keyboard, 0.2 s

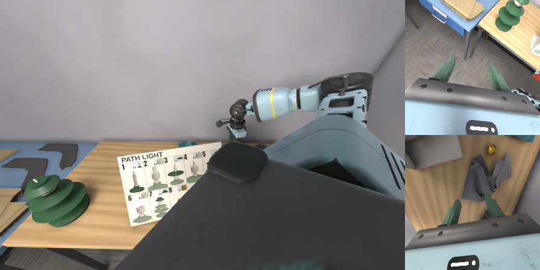R 160 471 529, 0 100 0, -23 0 97, 55. L -600 359 -267, -31 70 64, 90 -1 44, 75. Base. Head -52 37. Camera 1447, 0 61 80, 100 0 0

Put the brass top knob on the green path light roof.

R> a25 f13 w16
